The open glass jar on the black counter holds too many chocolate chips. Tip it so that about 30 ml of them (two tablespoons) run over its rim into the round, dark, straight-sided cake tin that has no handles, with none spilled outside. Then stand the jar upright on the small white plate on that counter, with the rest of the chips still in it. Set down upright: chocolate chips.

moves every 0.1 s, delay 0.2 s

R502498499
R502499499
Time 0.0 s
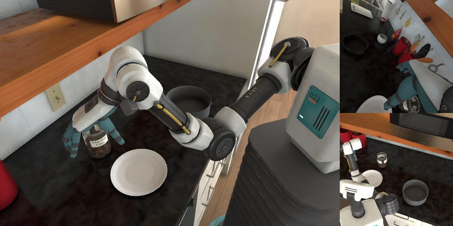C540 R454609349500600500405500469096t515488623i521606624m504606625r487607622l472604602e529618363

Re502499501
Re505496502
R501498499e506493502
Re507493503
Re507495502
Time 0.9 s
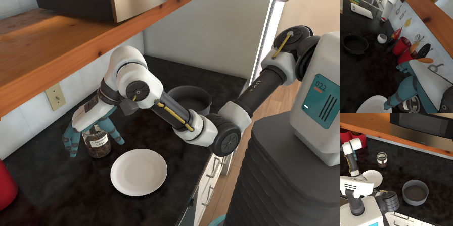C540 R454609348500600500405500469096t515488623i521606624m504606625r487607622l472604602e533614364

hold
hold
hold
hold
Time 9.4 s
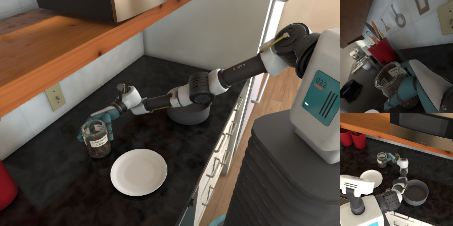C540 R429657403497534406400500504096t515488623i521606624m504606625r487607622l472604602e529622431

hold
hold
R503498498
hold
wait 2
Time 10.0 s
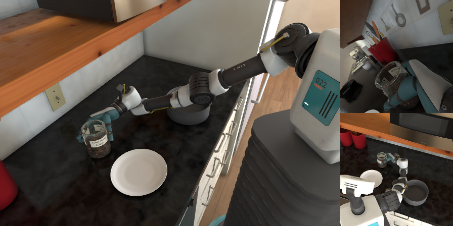C540 R430657402497534406400500504096t515487623i521607624m504606625r487607622l472604602e530622431

Rt500505501m500495500r500495500l500497502
hold
Rt500505501m500495500r500495500l500497502
Rm500495500r500495500l500496502
Rt500501500m500495500r500495500
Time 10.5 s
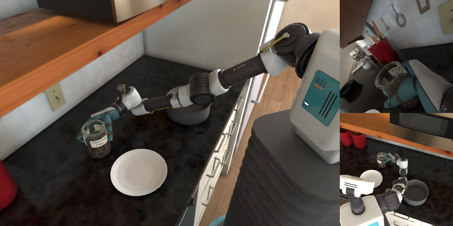C540 R430657402497534406400500503096t515492624i521607624m504602625r488602622l472601604e530622431

Rm500495500r500495500l500497501
Rm500495500r500495500
Rm500495500r500495500
Rt500504501i500499501m500499500r500501500l500499501
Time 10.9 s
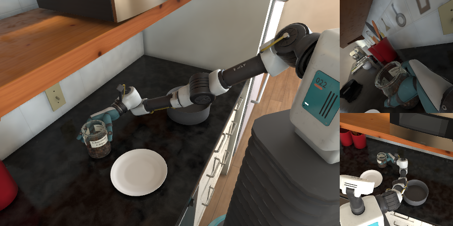C540 R430657402497534406400500503094t515492624i521607624m504596625r488596622l472597606e530622431

Rt500520503i500491503m500497500r500501500
Rt501536501i499484504m500493500
R502497499t502546498i499479505m500488500r500495500
R502493499t501542497i499479504m500487499r500494501
R502487500t501541496i500477504m500484499r500493501l500499501
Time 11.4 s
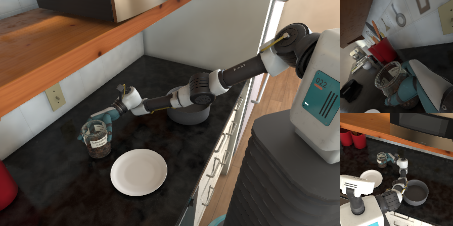C540 R430657402497534406400500503087t515497625i521603625m504595625r488596622l472597606e530622431

R506475504500499501500m500485499
R513464510500497502500t504543497i500479504m501487499
R523462519501494503500
R532470527501490504500t506545497i499482503m501489499
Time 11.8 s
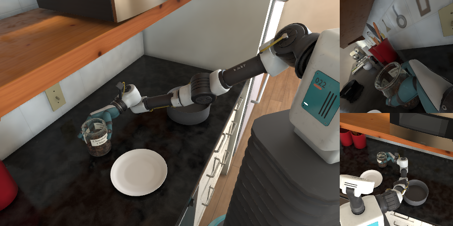C540 R430653403497534406400500503085t513497624i521601626m504593626r487593622l472595607e532624434

R537479532501488506500
R539484533502486508500
R539485532503485510500
R539486530504485512500
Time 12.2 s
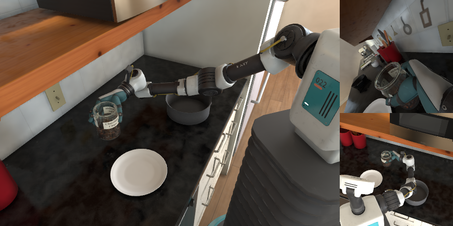C540 R442642413506536407401494491085t514497624i520601626m504593626r487593622l472595607e540623447

R538489529504485513500
R537491528504486513500
R535492527504488514500
R534493525504489515500
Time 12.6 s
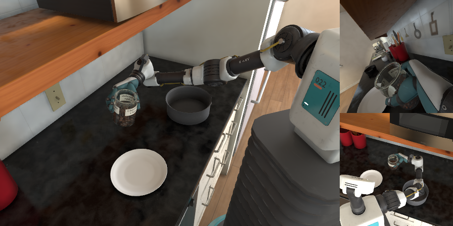C540 R458638426519543412407480470085t515497624i520601626m504592626r487593622l472595607e546619457

R532494524504489516500
R530494522503490516500
R528494521503491517500
R527495519503491517500
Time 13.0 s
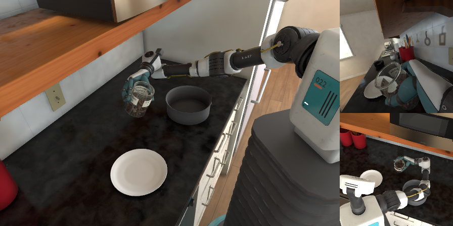C540 R471636438523552418419464454085t515497624i520601626m504592626r487592622l472595607e552615466

R527495518503491517500i501483503m500489499r500497500
R526496518502492517500
R525496518502492517500
R524497517502492517500
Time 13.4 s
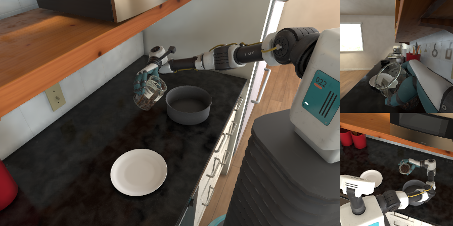C540 R482635447520560423436448443085t516496624i520601626m504592626r487592622l472595607e558611472

R523497516502492517500
R522499516502493518500
R521500515501493518500
R519503512501494518500
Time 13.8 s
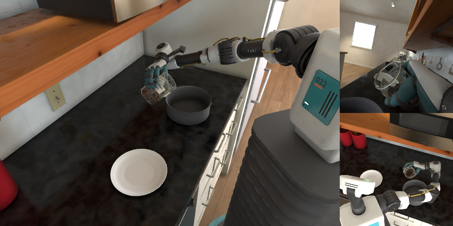C540 R491636455513566426457437436085t516496624i521601626m504592626r487592622l472595607e562606477

R514504508500496515500
R509505503500498510500t501546497m500490499r500498500
R505503500500499506500
hold
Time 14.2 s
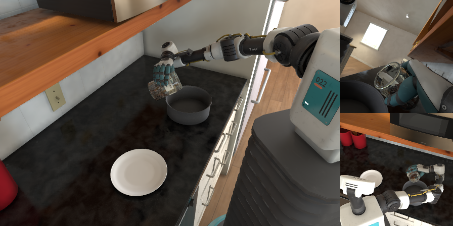C540 R497638461502569427478429433085t517496624i521601626m504592626r487592622l472595607e565603479

hold
R501496497500500501500t500546496
hold
R502497498
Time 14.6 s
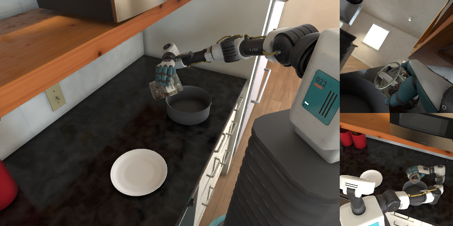C540 R498639461499569427482428433085t517496624i521601626m504592626r487592622l472595607e566604479

hold
hold
hold
hold
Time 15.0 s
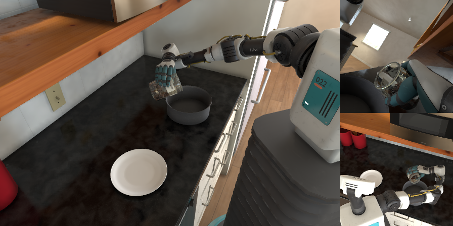C540 R498639461499568427483428433085t516497624i521601626m504592626r487592622l472595607e566604479

hold
Rt500545496i501484503
hold
hold
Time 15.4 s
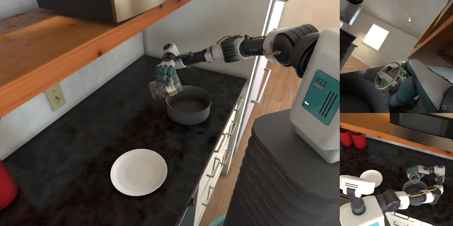C540 R498639461499568427483428433085t516497624i521601626m504592626r487592622l472595607e566604479

hold
hold
hold
hold
